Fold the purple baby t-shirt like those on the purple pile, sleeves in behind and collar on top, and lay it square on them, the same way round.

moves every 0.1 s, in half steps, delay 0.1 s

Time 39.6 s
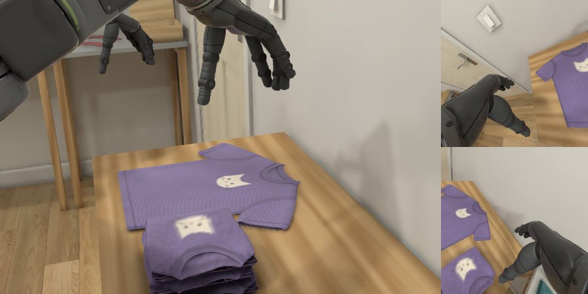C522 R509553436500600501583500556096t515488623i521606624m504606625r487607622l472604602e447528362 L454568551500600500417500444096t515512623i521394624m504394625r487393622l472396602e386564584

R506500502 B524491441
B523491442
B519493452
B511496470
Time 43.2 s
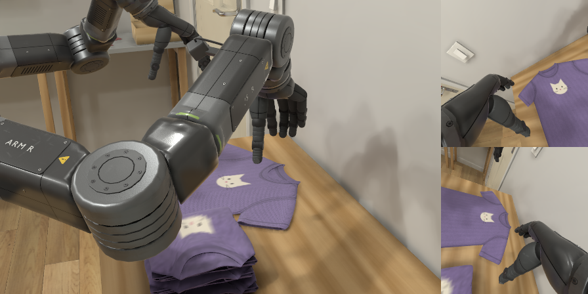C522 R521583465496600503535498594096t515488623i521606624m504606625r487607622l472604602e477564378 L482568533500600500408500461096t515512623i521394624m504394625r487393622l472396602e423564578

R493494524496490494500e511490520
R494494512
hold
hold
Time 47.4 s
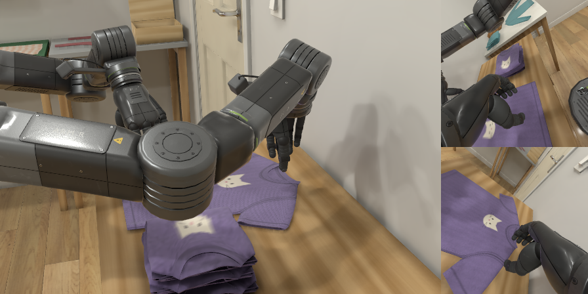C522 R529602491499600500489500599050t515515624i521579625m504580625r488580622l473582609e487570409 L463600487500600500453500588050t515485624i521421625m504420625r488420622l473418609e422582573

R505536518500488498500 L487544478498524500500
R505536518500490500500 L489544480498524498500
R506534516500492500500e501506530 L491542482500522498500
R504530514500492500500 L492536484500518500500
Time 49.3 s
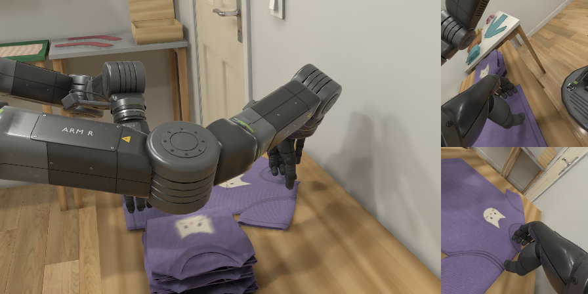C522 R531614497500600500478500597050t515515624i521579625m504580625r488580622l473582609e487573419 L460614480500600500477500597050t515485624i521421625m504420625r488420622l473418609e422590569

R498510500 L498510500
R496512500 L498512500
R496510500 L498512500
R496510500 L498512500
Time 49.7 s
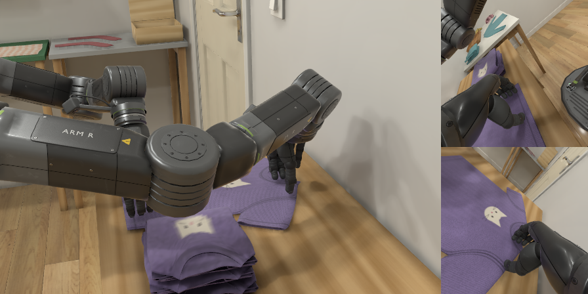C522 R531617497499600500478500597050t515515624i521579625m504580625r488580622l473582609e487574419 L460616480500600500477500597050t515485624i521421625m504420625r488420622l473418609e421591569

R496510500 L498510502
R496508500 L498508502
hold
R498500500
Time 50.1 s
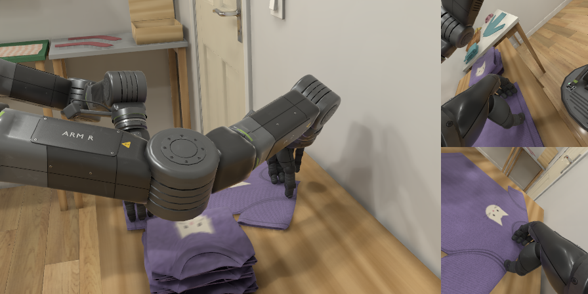C522 R531619496500600500478500597050t515515624i521579625m504580625r488580622l473582609e486575418 L460618480500600500477500597050t515485624i521421625m504420625r488420622l473418609e421592569

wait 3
L498500500
R498500500 L498502500
R498502500 L498504500
L498504500
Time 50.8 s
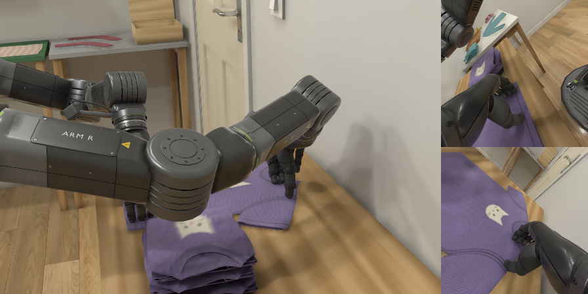C522 R531619496500600500478500597050t515515624i521579625m504580625r488580622l473582609e486575418 L460619480500600500477500597050t515485624i521421625m504420625r488420622l473418609e420592569

Rm500500501
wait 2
Rt500505500i500495500m500495500r500495500l500494500 Lt500495500i500505500m500504500r500505500l500506500
hold
Ri500495500m500495500r500495500 Lt500495500m500504500r500505500l500506500
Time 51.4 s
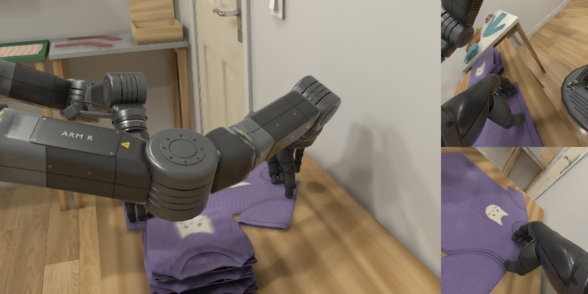C522 R531619497500600500478500597046t515516624i521577625m504578625r488578622l473579609e486575419 L460619480500600500477500597047t515485624i521422625m504422625r488422622l473421609e420592569

Rt500504500i500495500m500495500r500495500l500495500 Lt500496500i500505500m500504500r500505500l500506500
Rt500504500i500495500m500495500r500495500l500495500 Lt500496500i500505500m500504500r500505500l500506500
Ri500495500m500495500r500495500l500495500 Lt500496500i500505500m500504500r500505500l500505500
Rt500504500i500495500m500495500r500495500l500495500 Lt500496500i500505500m500504500r500505500l500505500
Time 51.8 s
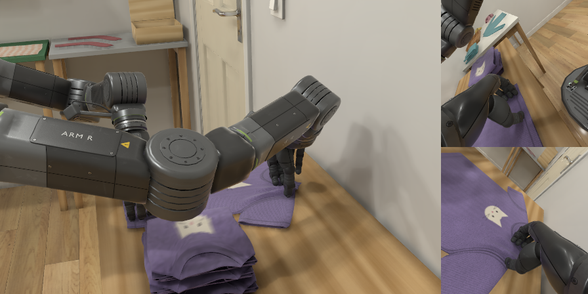C522 R531619497500600500478500597036t515520624i521572625m504572625r488571622l473573609e486575419 L460619480500600500477500597039t515481624i521428625m504427625r488428622l473429609e420592569

Rt500504500i500495500m500495500r500495500l500495500 Lt500495500i500505500m500504500r500505500l500505500
Rt500504500i500495500m500495500r500495500l500495500 Lt500495500i500505500m500504500r500505500
Rt500505500i500495500m500495500r500495500l500495500 Lt500495500i500505500m500504500r500505500l500504500
Rt500505500i500495500m500495500r500495500l500495500 Lt500495500i500505500m500504500r500505500l500504500
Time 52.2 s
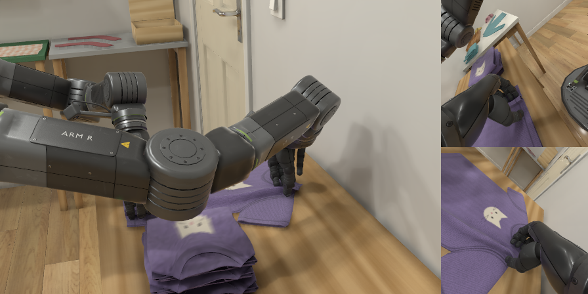C522 R531619497500600500478500597027t515524624i521566625m504566625r488565622l472567609e486575419 L460619480500600500477500597030t515478624i521433625m504432625r488434622l473434609e420592569

Rt500505500i500495500m500495500r500495500l500495500 Lt500494500i500505500m500504501r500505500l500504500
Rt499505500i500494500m500495500r500495500l500495500 Lt500494500i500505500m500504501r500505500l500504500
Rt499505500i500494500m500495500r500495500l500495500 Lt500494500i500505500m500504500r500505500l500504500
Rt500505500i500494500m500495500r500495500l500495500 Lt500494500i500506500m500506500r500505500l500504500
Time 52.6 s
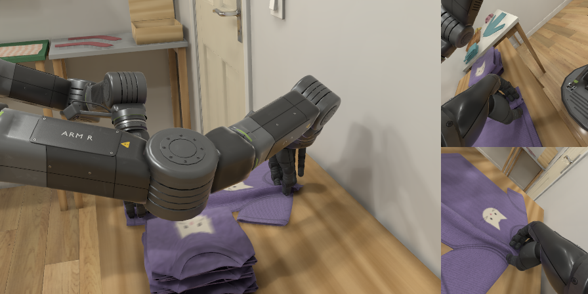C522 R531619497500600500478500597016t515529625i521560626m504560625r488559622l472561609e486575419 L460619480500600500477500597020t515473625i521438626m504436626r488441622l473439609e420592569

Rt500506500i500494500m500495500r500494500l500495500 Lt500494500i500506500m500505500r500505500l500504500
Rt500506500i500494500m500495500r500494500l500495500 Lt501493500i500506500m500505500r500505500l500504500
Rt500506499i500493499m500495500r500494500l500495500 Lt501493500i500506500m500505500r500505500l500504500
Rt500507500i500493499m500495500r500494500l500495500 Lt501493500i500506500m500505500r500506500l500504500
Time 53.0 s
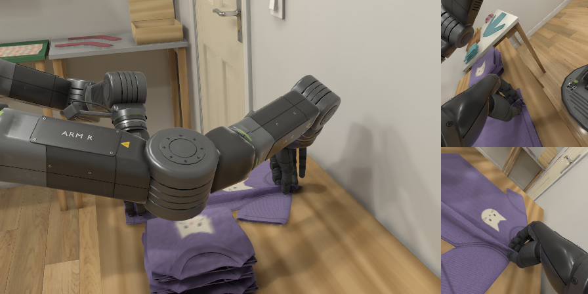C522 R531619497500600500478500597005t515534625i521554626m504555625r488553622l472555609e486575419 L460619480500600500477500597008t515467625i521445626m504442625r488446622l472444609e420592569

Rt500507499i500493498m500495499l501495500 Lt500492499i500507499m500505500r500506500l500504500
Rt500503499m500494499 Lt500492499i500506498m500506500l500505500
R498504498t500507498i500496499m500498499 Lt500496499m500506500l500504500
Rt500511497i499494498m500497499 Li500503499m500506499
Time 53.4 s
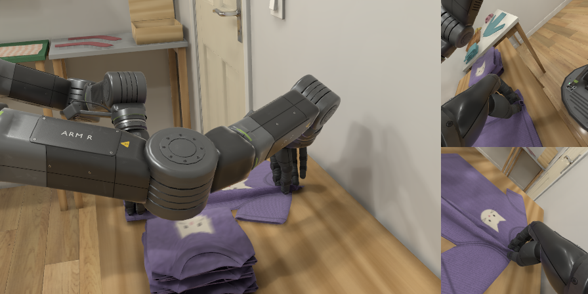C522 R531619497500600500478500597003t515534626i522552626m504552626r488548622l473549609e486575419 L460618480500600500477500597001t514465626i521450626m504447626r487452622l472449609e421592569

Rt501516496i499492497m500497498 Lt501490498i500504499m500502499
Rt501516495 Lt501484496i499505498m500502498
Lt502481495i499507498m500503498
hold
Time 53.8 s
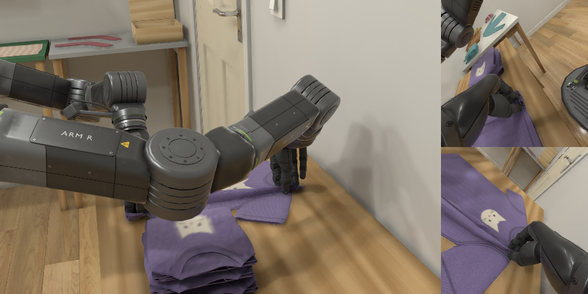C522 R531619497500600500478500597002t515535625i522552626m504552626r488548622l473549609e486575419 L460618480500600500477500597000t514464626i521449626m504449626r488453622l472451609e421592569

hold
hold
Li499509497
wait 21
Rt502522492i498488495m501494497 Lt502476491i498513495m501506497
Rt503531487i498483493m501492496 Lt504467485i497517492m501508495
Rt503533485i498482492m501491495 Lt504465484i497518491m501509495
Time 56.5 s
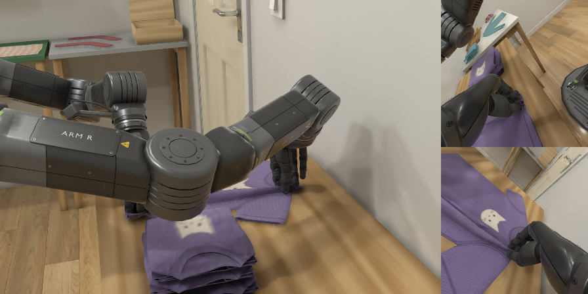C522 R531619496500600500478500597002t515535625i522552626m504552626r488548622l473549609e486575419 L460618480501600500477500597000t515464626i522449626m504449626r488453622l472451609e421592569

hold
Ri502481492
hold
hold
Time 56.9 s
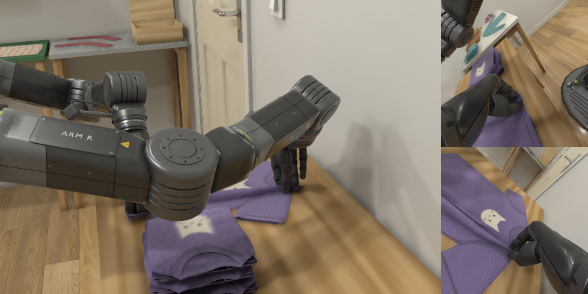C522 R531619496500600500478500597001t514536625i520553626m504552626r488548622l473549609e486575419 L460619480500600500477500597000t514462626i521448626m503449625r488453622l472451609e421592569

Li498520491
hold
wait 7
R498498500t505541478i496476489m501488494 L496498500t505457477i496525488m502511495
R498490498t505543476i496475487m501487493 L496492500t506455475i495526487m502511494
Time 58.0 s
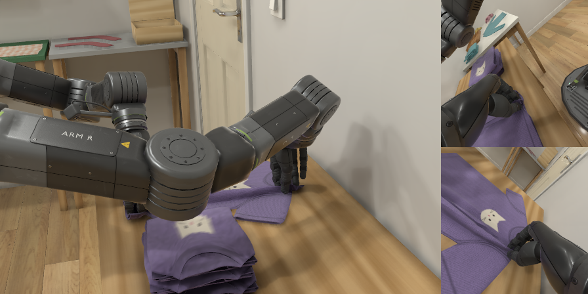C522 R531619496500600500478500598001t516536625i522552626m504552626r488548622l473549609e486575419 L460619480501600500477500597000t515462626i523448626m503450625r488453622l472451609e421592569

R498484498t505544475 L496484498t506455474
R498478498t506544475i497475487 L498478498m497512493
R498474498 L498472496
R498470498 L498472498
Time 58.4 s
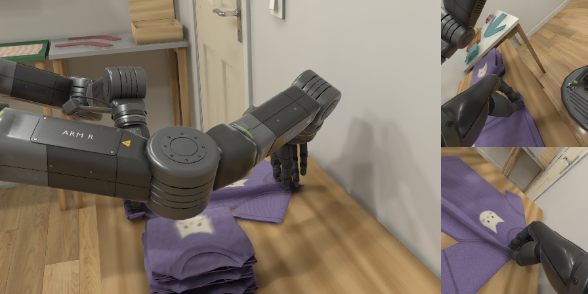C522 R531616496500600500478500597001t515537625i521553626m501552625r488548622l473549609e487574418 L460616480500600500477500597000t516463626i522449626m509450626r488453622l472451609e421591569

R498470496 L498470496
R498470496 L498472496
R498470496 L498470496
R500470496 L498470496
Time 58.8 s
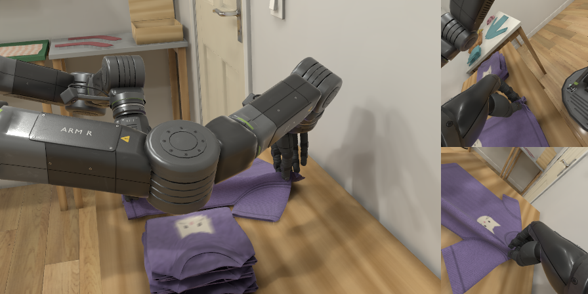C522 R531610495500600500478500597001t515537625i521553626m501552625r488548622l473549609e487572417 L460610479500600500477500597000t516463626i522449626m508449626r488453622l472451609e424588568

R500472496 L500470496
R500472494 L500472494
R498472494 L498474494
R498474494 L498476496
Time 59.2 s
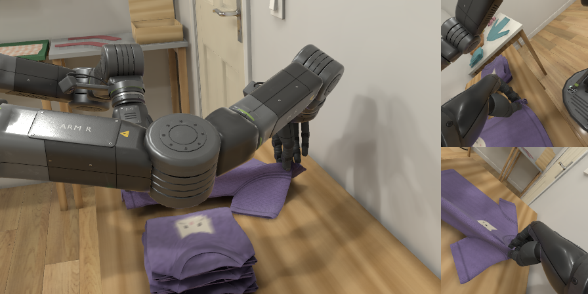C522 R531605494500600500478500597001t515537625i521553626m501552625r488548622l473549609e488570417 L460604478500600500477500597000t516463626i522449626m508449626r488453622l472451609e426585567

R498478496 L498478496
R500482498e502486500 L500482496
R500488498e502488500 L498488498
hold
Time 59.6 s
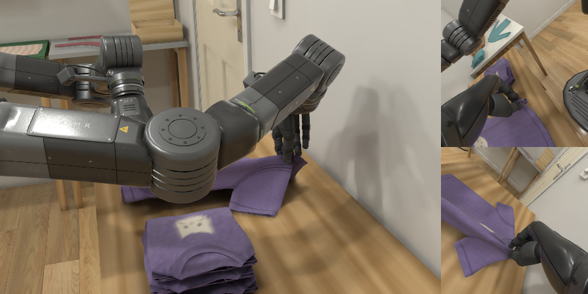C522 R531601493500600500478500597001t515537625i521553626m501552625r488548622l473549609e488568416 L461601477500600500477500597000t516463626i522449626m508449626r488453622l472451609e428583566

hold
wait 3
R498488498 L498488498
R498478494 L498478494
R500468492 L500470490
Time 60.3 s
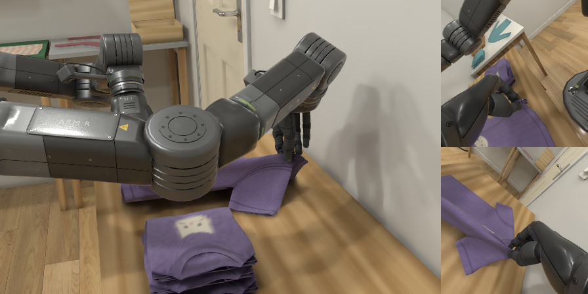C522 R532600493499600500478500597001t515537625i521553626m501552625r488548622l473549609e488567416 L461599477500600500477500597000t516463626i522449626m508449626r488453622l472451609e428582566

R500466490 L500468490
R500464490 L500464488
R500462488 L500462488
R500458488 L500460488
